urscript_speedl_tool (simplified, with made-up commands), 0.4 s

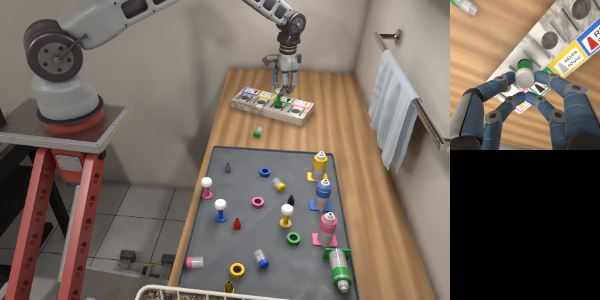R 211 634 1207, 0 100 1, -26 -1 97, 25, tips 18 -20 146, 18 21 146, -18 5 146, -18 -5 146. Base. Camera 739, -1 60 80, 100 1 0

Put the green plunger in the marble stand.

speedl(in_tool([-0.003, -0.002, 0.054, 0.03, -0.03, 0.00]), a=5)
rq_move(234)
set_thumb([0.000, 0.000, 0.000])
set_index([0.000, 0.000, 0.000])
set_middle([0.000, 0.000, 0.000])
set_ring([0.000, 0.000, 0.000])
set_base([0.000, 0.000, 0.000])
